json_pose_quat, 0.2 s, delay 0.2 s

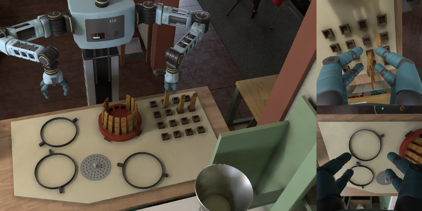R 393 -290 1139, 0 0 -100, 0 100 0, 65, tips 19 -40 131, 19 40 131, -19 40 131, -19 -40 131. L 424 262 1062, 0 -1 -100, -97 24 0, 22, tips 19 19 131, 19 -19 131, -19 -19 131, -19 19 131. Base. Camera 1637 -260 2455, -61 24 -76, 28 96 7
{"right": {"position": [0.393, -0.290, 1.139], "rotation": [0.001, 0.000, -1.000, -0.001], "gripper": 0.065, "thumb": [0.019, -0.040, 0.131], "index": [0.019, 0.040, 0.131], "middle": [-0.019, 0.040, 0.131], "ring": [-0.019, -0.040, 0.131]}, "left": {"position": [0.424, 0.262, 1.062], "rotation": [0.002, 0.615, -0.788, 0.003], "gripper": 0.022, "thumb": [0.019, 0.019, 0.131], "index": [0.019, -0.019, 0.131], "middle": [-0.019, -0.019, 0.131], "ring": [-0.019, 0.019, 0.131]}, "base": [0.000, 0.000, 0.000]}

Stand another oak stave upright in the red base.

{"right": {"position": [0.393, -0.290, 1.140], "rotation": [0.000, 0.000, -1.000, 0.000], "gripper": 0.064}, "left": {"position": [0.443, 0.352, 1.045], "rotation": [-0.001, 0.700, -0.715, 0.003]}}
